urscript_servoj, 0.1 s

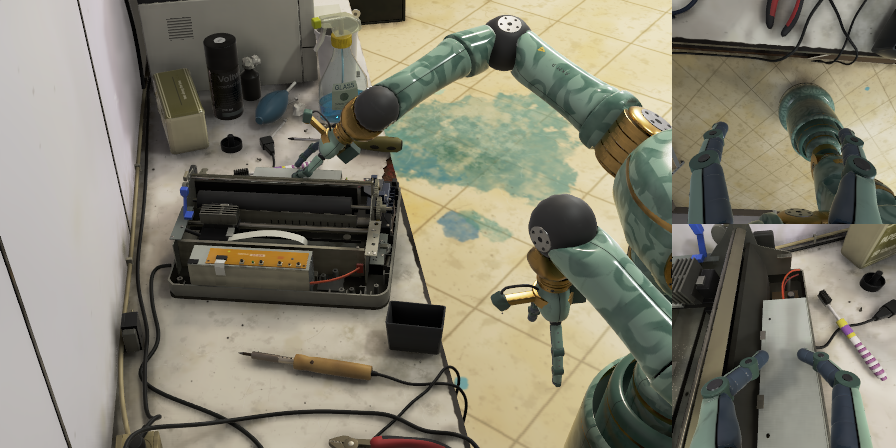R joints 133 59 -122 97 -117 53 -27, 572 -304 833, 71 -17 -68, -23 -97 0, 22, tips 0 -17 96, 0 15 96. L joints 140 64 -90 118 -59 111 -29, 330 211 927, 0 0 -100, 0 -100 0, 83, tips 0 50 96, 0 -49 97. Torso joints 150. Camera 616 926 1716, -6 -77 -63, -99 11 -4
servoj([2.3289, 1.0328, -2.1369, 1.6998, -2.0465, 0.9314, -0.4674]) # right
rq_move(188) # right
set_thumb([0.000, -0.017, 0.096]) # right
set_index([0.000, 0.015, 0.096]) # right
servoj([2.4504, 1.1149, -1.5622, 2.0675, -1.0216, 1.9295, -0.5140]) # left
rq_move(0) # left
set_thumb([0.000, 0.050, 0.096]) # left
set_index([0.000, -0.049, 0.097]) # left
set_torso([0.150])

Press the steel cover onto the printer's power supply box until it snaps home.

servoj([2.3289, 1.0313, -2.1364, 1.7008, -2.0461, 0.9341, -0.4650]) # right
rq_move(174) # right
set_thumb([0.000, -0.020, 0.096]) # right
set_index([0.000, 0.019, 0.097]) # right
servoj([2.4495, 1.1147, -1.5625, 2.0680, -1.0222, 1.9284, -0.5137]) # left
